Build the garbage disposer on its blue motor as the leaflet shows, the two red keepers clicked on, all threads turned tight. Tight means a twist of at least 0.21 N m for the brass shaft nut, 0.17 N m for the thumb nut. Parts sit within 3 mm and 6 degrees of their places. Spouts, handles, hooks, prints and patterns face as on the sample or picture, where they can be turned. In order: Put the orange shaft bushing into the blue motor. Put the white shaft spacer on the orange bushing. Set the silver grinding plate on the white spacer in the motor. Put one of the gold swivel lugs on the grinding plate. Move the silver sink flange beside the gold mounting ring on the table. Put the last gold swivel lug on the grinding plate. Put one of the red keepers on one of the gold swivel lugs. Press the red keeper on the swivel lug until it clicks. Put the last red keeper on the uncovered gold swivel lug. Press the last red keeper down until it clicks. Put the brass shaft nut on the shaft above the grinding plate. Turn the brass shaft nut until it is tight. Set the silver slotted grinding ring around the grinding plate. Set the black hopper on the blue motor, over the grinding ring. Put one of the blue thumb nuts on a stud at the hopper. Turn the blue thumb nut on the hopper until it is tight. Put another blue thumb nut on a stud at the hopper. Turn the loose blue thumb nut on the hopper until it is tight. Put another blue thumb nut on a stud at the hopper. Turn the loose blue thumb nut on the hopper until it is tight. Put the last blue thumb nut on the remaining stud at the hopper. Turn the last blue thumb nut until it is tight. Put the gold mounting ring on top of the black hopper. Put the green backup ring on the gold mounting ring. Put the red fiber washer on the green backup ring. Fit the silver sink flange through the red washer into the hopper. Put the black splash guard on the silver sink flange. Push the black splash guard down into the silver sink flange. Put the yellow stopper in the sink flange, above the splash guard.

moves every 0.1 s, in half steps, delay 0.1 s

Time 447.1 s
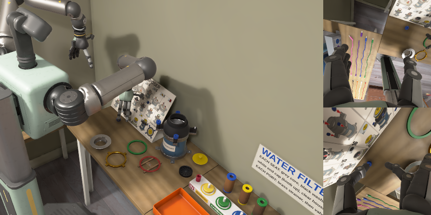C537 R470777600500600499492499400036t500472645i523603629m500526647r477602629e495670536 L407720634500600500575500434126t500576645i523426647m500426647r477426647e334632627

R444556550502476499500
R465548530502482499500
R484538513
R498520501
hold
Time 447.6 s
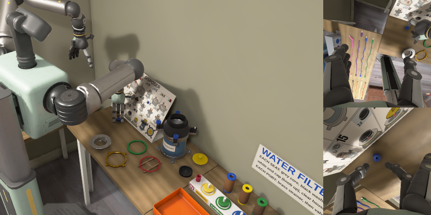C537 R460790610501600500508500400036t500472645i523603629m500526647r477602629e482680549 L407720634500600500575500434126t500576645i523426647m500426647r477426647e334632627

hold
hold
hold
R498514497
R500532496
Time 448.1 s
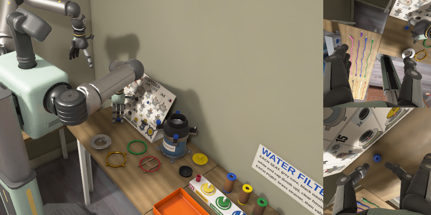C537 R460791610501600500508500400036t500472645i523603629m500526647r477602629e482681549 L407720634500600500575500434126t500576645i523426647m500426647r477426647e334632627

R500540496499498503500
R501536497
R500530496500500500500
R501524497
R500514496
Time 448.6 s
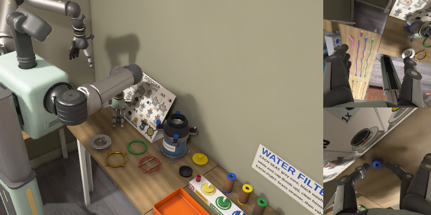C537 R460800610500600500509500400036t500472645i523603629m500526647r477602629e480686550 L407720634500600500575500434126t500576645i523426647m500426647r477426647e334632627

hold
R501498497
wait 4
R502498499
hold
R501498497
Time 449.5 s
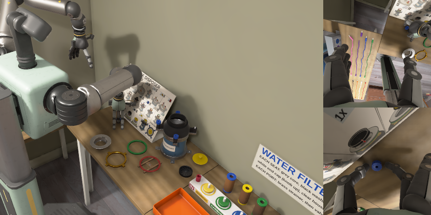C537 R460801610500600500509500400036t500472645i523603629m500526647r477602629e480688551 L407720634500600500575500434126t500576645i523426647m500426647r477426647e334632627

R500498496
hold
Rt500504500m500496500
Rt500507500m500492500
Rt500510500m500489500
Rt500503499m500496499
Rt500506498i500498502m500492497r500498502
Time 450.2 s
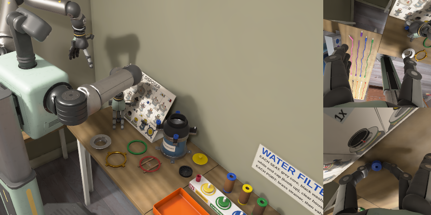C537 R460801610500600500509500400022t500479645i523603629m500519647r477602629e480688550 L407720634500600500575500434126t500576645i523426647m500426647r477426647e334632627

Rt500502499i500499500m500496499r500500499
Rt500505499i500499501m500492498r500499501
Rt500508498i500496503m500488496r500496504
Rt500509497i500494505m500487495r500494505
Ri500493506r500492506
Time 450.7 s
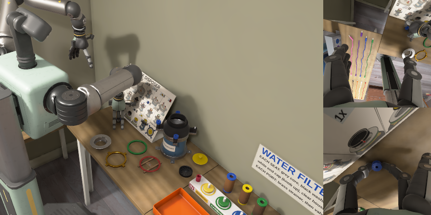C537 R460801610500600500509500400019t500480644i523598633m500517646r477599632e480688550 L407720634500600500575500434126t500576645i523426647m500426647r477426647e334632627

Ri500494505
Rt500508498i500494504r500494504
Rr500493504
R501488497i500497502r500493504
R501472497r500493504
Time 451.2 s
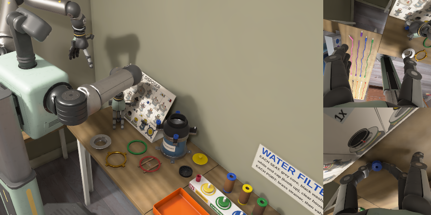C537 R460801610500600500509500400019t500480645i523587641m500517646r477588640e480688550 L407720634500600500575500434126t500576645i523426647m500426647r477426647e334632627

R506458494r500493504
R516448487
R534438478
R552434466
R567432459500502500500e545446455
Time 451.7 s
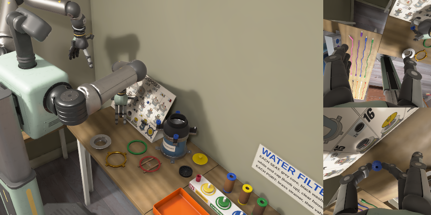C537 R465788607500600500509500400019t500480645i523586642m500517646r477581644e485680547 L407720634500600500575500434126t500576645i523426647m500426647r477426647e334632627

R573432458500506500500
R576432456500512500500
R573436455498520501500
R575438454498524501500
R575438454500526500500
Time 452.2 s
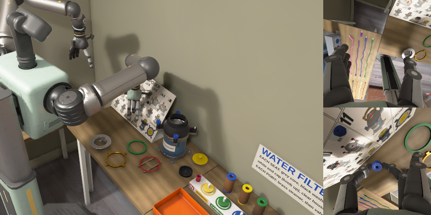C537 R485771596500600500497500400019t500480645i523587642m500517646r477581644e498667532 L407720634500600500575500434126t500576645i523426647m500426647r477426647e334632627

R577436453500528500500
R577436453500528500500
R577440453500526500500
R577440453498526501500e514470451
R576442451497526499500
